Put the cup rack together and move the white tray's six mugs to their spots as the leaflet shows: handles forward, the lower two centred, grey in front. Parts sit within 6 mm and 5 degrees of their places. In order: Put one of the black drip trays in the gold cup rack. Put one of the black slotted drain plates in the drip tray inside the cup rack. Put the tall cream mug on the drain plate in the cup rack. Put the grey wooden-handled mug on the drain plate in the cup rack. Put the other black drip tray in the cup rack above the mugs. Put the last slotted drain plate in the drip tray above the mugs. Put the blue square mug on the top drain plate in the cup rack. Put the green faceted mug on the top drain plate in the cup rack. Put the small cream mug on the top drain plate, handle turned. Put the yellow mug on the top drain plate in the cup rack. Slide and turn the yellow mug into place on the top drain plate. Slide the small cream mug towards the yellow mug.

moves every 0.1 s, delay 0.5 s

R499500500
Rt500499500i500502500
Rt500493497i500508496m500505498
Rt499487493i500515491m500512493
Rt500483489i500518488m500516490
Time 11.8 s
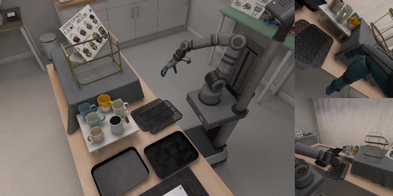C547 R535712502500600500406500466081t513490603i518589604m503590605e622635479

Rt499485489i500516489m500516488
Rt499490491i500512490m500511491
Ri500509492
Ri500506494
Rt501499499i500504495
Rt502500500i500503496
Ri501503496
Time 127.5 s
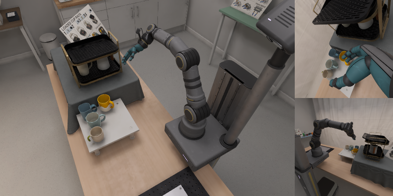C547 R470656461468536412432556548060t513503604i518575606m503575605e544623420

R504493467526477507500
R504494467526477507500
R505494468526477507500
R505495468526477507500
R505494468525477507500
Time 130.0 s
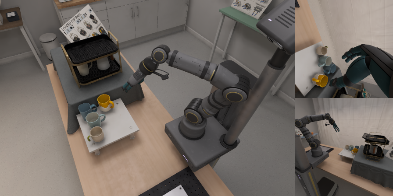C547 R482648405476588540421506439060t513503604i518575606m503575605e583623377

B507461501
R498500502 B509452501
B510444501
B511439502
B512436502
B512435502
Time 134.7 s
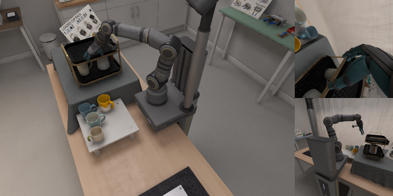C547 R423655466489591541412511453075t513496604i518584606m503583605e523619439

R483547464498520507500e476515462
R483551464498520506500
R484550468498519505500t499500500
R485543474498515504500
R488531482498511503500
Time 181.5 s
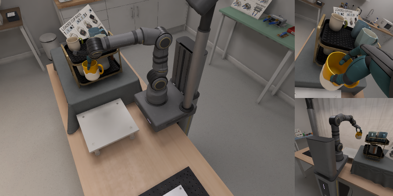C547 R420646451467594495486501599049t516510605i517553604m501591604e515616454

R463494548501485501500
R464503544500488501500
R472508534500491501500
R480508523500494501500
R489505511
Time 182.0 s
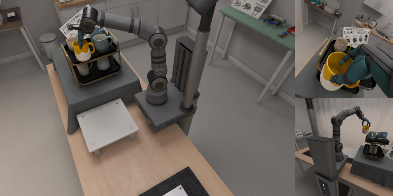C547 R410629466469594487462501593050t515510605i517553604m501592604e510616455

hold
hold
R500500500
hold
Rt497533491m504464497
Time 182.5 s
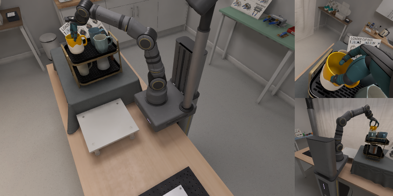C547 R397630483471594482448500585050t515510605i517553604m501592604e497618455

hold
R501504500502498501500
R504511501505495503500
R505520500506494504500
R504526500505496503500
R502526499503498502500t501534491
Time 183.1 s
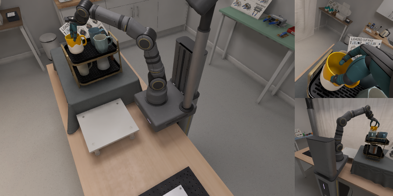C547 R397630483471594482448500585050t514510605i517553604m502592604e497618455

R500521500
R500513500
R499507500
Rt502534491m500464497
hold
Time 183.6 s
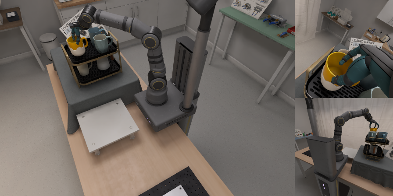C547 R398638483468594486443492582050t512510605i517553604m504592604e506616456

hold
Rt500518498m500481502
Rt499500500m501500500
Rt498499500i500501500m501501500
R498504499t498498500i500502500m501501499
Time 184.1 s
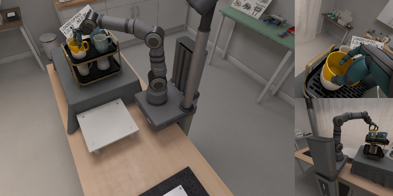C547 R399641483467593487443491581050t514510605i517553604m504592604e507616456

Rt499498500i500503500m501501499
Rt500497500i500504500m500501498
Rt500489499i500514501m500508494
Rt500485499i500525501m499513490
Rt499483498i500526501m499513491
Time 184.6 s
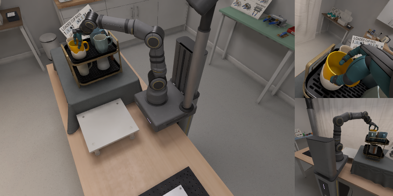C547 R399642483467593487443491581053t514508605i517553604m504594603e507616456

Ri501521499m499509493
Ri501513498
Rt500499500m500501499
Rm500499501
Rm500497503
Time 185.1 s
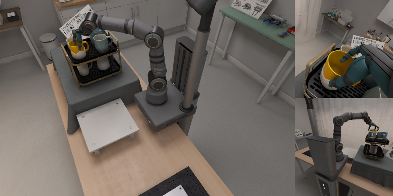C547 R398642483467594487443491581073t513499605i517567606m504601598e507616456

Rm500496504
Rm500495504
Rm500495504
Rm500495503
Rm500496503
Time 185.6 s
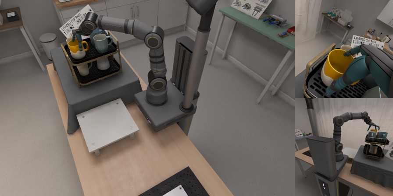C547 R398642483467594487443491581081t513488603i518588605m503609592e507616456

Rm500496503
Rm500496503
Rm500495503
hold
Ri500503499m500495503
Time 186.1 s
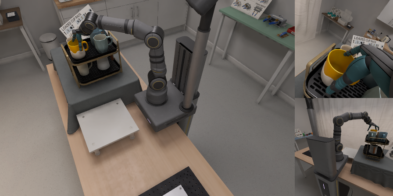C547 R398642483467594487443491581081t513489603i518588605m503602597e507616456

hold
Ri500504498m500496502
hold
Ri500505498m500496501
hold
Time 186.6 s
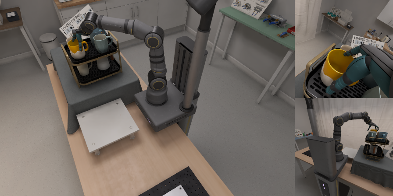C547 R398642483467594487443491581081t513489603i518588605m503598601e507616456

hold
R496501501498504499500i500505497m501497500
R493501502497509499500
R490502502497513498500
R489502502497515498500
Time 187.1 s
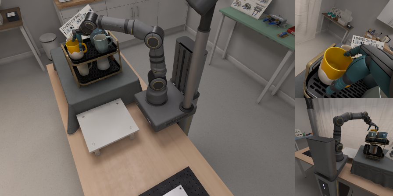C547 R398642483467594487443491581081t513489603i518588604m503596602e507616456

R489502502497515498500i500505497
R490503502497515498500i500505497
R491503502497513498500i500506496
R492503501497511499500i499506496
R494502500498507499500i499507496
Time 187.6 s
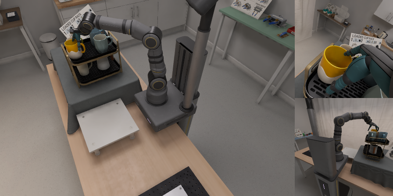C547 R396643484467594488452495588081t513489603i518589604m503596601e501617455

Ri499508495
Ri500509495m501495502
R499501500t500502501i500501499m500498501
Rt500504502i500495501m500499501
Rm500499500
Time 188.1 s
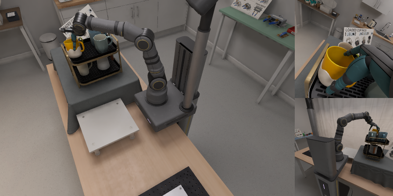C547 R393643485467594491471500596081t513489603i518589604m503597601e493619454

Rt500504501i500495501
Rt500504500i500499499
Rt500501500i500501499
Rt500501500i500503498
Rt500505500i500504498
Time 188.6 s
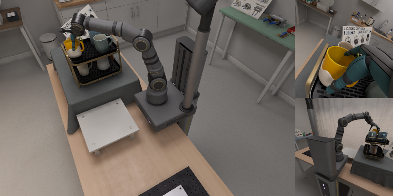C547 R392644485467594491473500596081t513491604i518585606m503597601e493619454

Ri500504498
Rt500505500i500508498
Rt499505500
Rt499506500
Rt500506500
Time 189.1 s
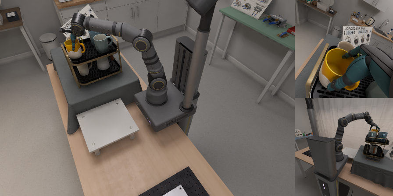C547 R392644485467594490473500596081t513494604i517579607m503598601e493619454

Rt500507500
Rt500508500
Rt500512500
Rt500513500
Rt500512500
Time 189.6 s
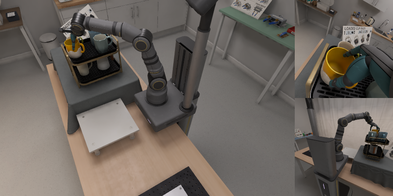C547 R392644485467594490473500596077t513502604i517585605m503598601e493619454

Rt500512498i500496501m500496501
Rt502523494i500486503m500489503
Rt503534486i500476503m500482503
Rt504536484i500476501m501480503
Rt502532485i499482499m502476504
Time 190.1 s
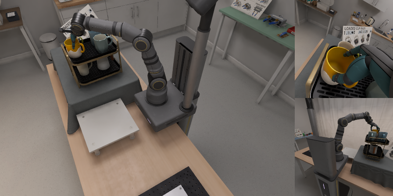C547 R392644485467594490473500596064t513516605i517586605m503599600e493619454

Rt501527488m503473506
Rt501532485i500490495m503463507
hold
hold
Rt500533483i500500499m504463506
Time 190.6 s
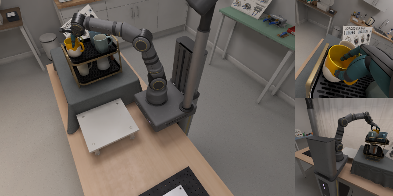C547 R392644485467594490473500596043t515528603i517562608m501605598e493619454

hold
R501497499500497500500
R503495499500494500500
R507496498500488501500
R510498498501484501500
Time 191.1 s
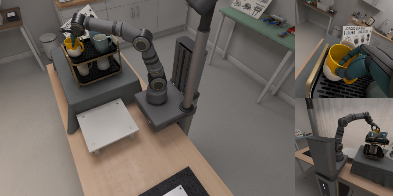C547 R392644485467594490473500596036t515529604i517550603m501605599e493619454

R512499497501481501500t500533483i500501501m504461506
R512499497501480501500
R512499497500480501500
R512499497500480501500
R511500497500480501500
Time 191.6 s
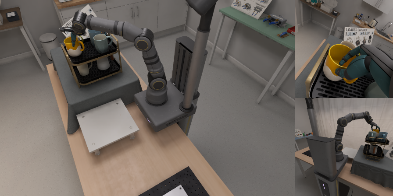C547 R393643485468594488466500594036t514529604i517551603m502606599e495618455

R511500497501480501500
R511500497501481501500
R511500497500482501500
R508503497500486501500
R505505498500491500500
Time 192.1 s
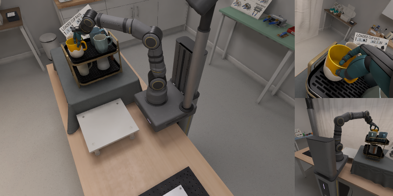C547 R400642483472594479436498577038t512529605i517552604m503606599e507616456

R501504499
R500502500
hold
hold
R499501499t500518493m501482506
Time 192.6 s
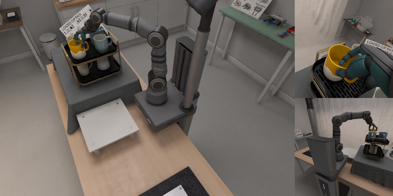C547 R404643481477593473419497558038t512529605i517552604m504606600e511616457

Rt500499500m500500501
Ri500501500m500500499
Rt500498500i500502500m500500499
Rt500498500i500503500m500500498
Rt500498500i500504500m500502498
Rt500486500i500515501m500503495
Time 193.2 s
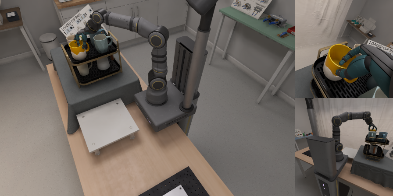C547 R405644481478593472417497556038t512529605i517552604m504607599e512616457

R499500500t500475499i500523501m500505491
Rt500470499i500525501m500503494
Rt501473498i501521500m500501497
Ri501515499m500499501
Rm500498501
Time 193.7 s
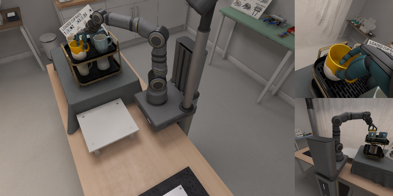C547 R405644481478593472417497556045t512525605i517555604m504609596e512616457

Rt500497499
hold
Ri500502499
hold
hold
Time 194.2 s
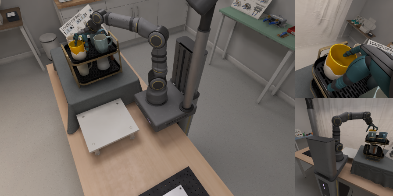C547 R405644481478593472417497556081t513490603i518588605m504612590e512616457

hold
Rm500499500
Rm500498502
Rm500497502
hold
Rm500498502
hold
Rm500499501
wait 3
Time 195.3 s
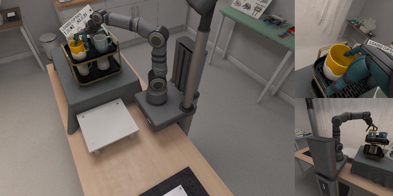C547 R405644481478593472417497556081t513488603i518587605m504609592e512616457

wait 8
R496500501500505500500
R492499501500511499500
R488499502500516499500
R486499502499519499500m500498501
R485499503499520499500m500497502
R486497503499520498500m500496503
R487491502500518498500m500495504
R491482501500514499500m500495504
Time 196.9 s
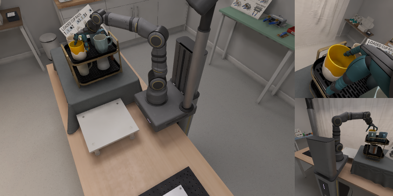C547 R404644481476593473420497560081t513488603i518588605m504608593e511616457

R502472499500508500500m500495504
R514465497t500496498i500507496m500501499
R529465495t500490494i500513492m500508493
R539469493t501487492i500515491m500510491
R544474493t500490494i500513492m500507495
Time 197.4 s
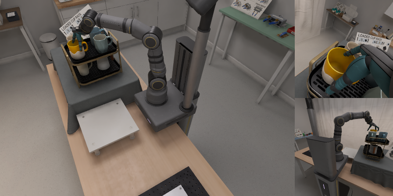C547 R397642483472594481444500583081t513488603i518588605m504603597e502617456

R544477493500500499500t499494496i500506495m500501499
R536482494t499498498m500498502
R526487495t500499499i500499500m500496504
R514493498m500496504
hold
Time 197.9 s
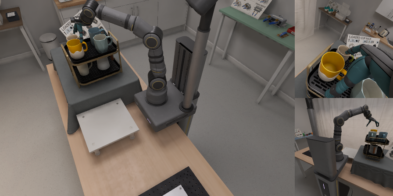C547 R406629481470594482447500585081t513480599i518598599m504607594e507616456

R500500500
hold
hold
hold
R489500502500496499500t500502501i500497502m500497502
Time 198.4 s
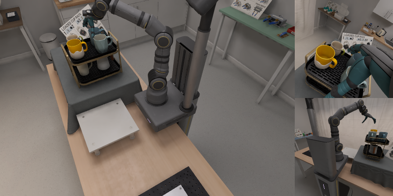C547 R421621479470594482447500585081t513475594i518604595m504605596e519616457

R478501504500490499500t500506504i500491506m500491506
R462504508500482499500t500511507i500487508m500487508
R450507511500475499500i500491506
R444509514500471500500t500508504i500494504m500494503
R445510514500470501500m500497501
R456509512500475503500t501503502
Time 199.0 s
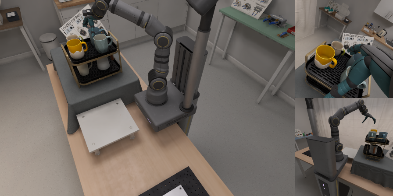C547 R418621480473594480443501582081t513476596i518601597m504602598e515616457

R470508508500482503500t500502501
R485504504499490502500
hold
hold
R499500500
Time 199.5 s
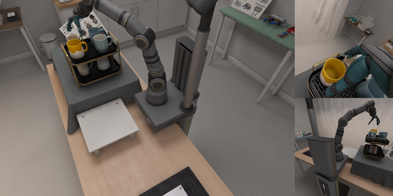C547 R398624484483594472417502556081t513487602i518591603m504591604e495618457

hold
hold
hold
hold
hold
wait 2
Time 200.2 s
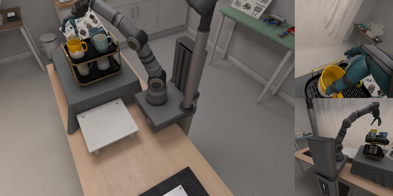C547 R393626486485594469411500545081t513489603i518591604m504591605e485622461

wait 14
R499509500
R499519500
R500526499
R501527499501500500500
R500526499
R500524500
R499521500500500500500
R499518500
R499512500
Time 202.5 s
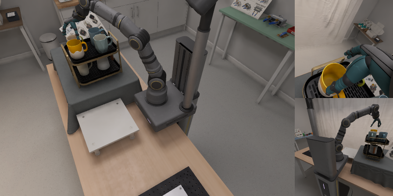C547 R393633486485594469411500545081t513489603i518591604m504590605e490620459

hold
hold
Rt500509502i500497501m500498501
Rt500511502i500495502m500496501
hold
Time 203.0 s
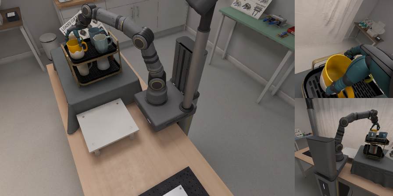C547 R393642486485594470411500545081t513489603i518591604m504590605e493619458

Rt500501500i500501499m500495500
Rm500495500
R500500499
Rm500495500
Rt500502501m500495500
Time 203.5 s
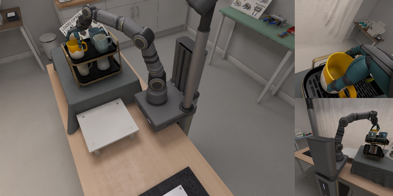C547 R393643486485594470411500545081t513495604i518589604m504588605e494619458

Rm500495500
Rt500519502i500490503
Rt501535500i499480504m500492500
Rt502548495i499472503m500487499
Rt502544495i499473503m500485499
Rt502542495m500484499
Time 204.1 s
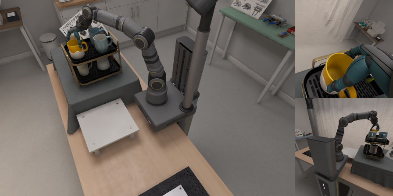C547 R393643485484594470411500545080t513492604i518589604m504581605e494619458

Rm501483499
Rt501541495
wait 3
R500498499500499500500
R502496498500497500500
R504496496500495500500
R507497495500493500500
R508498494500492500500
R508499494500492500500
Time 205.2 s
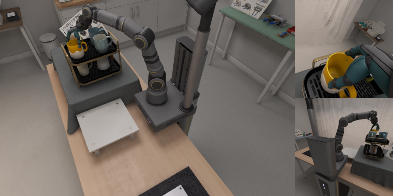C547 R393643485485594470411500545073t513499605i519585605m503582605e494619458

R505502495500494500500
R503504497
R501504498
hold
hold
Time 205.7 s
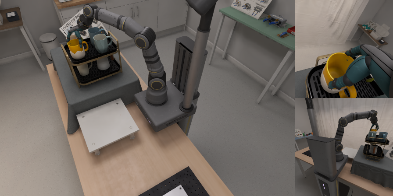C547 R396642483487594468407500536073t513499605i519585605m503583605e496618458

hold
Rt501521500i499487502m501491500
Rt499500500i500499500m500499500
Rt500499500i500501500m500501500
Rt500499500i500502500m500502500
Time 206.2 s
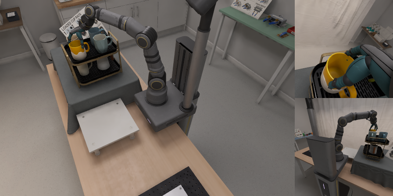C547 R397643482489594468405500533073t513498604i519585605m504583605e497618458

Rt500500501i500501500m500502500
Rt500499501i500501500m500503500
Rt500494499i499504498m500506500
R499501500t501494498i499505496
Rt501495498i499505496
hold
Rt499500500i500500501
Rt499502501i500497503
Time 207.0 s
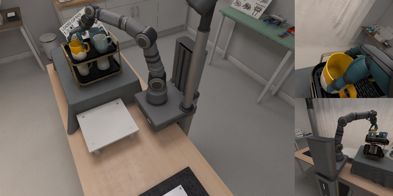C547 R397643482489594468405500533081t512491604i519590604m503587605e497618458

hold
Ri500496502
hold
hold
R499488500500499500500
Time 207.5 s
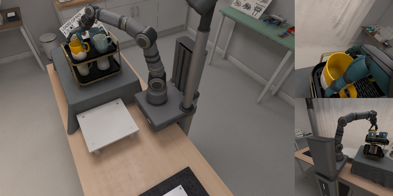C547 R397643482489594468405500533081t513487602i518594602m503590605e497618458

R499474501t500503501i500496501m500497500
R499462507500503500500t500508502i500494502
R498461514500509500500t501524504i499485504m500491501
R494473527500518500500t500501500i500498501m500499500
R490489538499524500500i500503499
R488500543499526500500
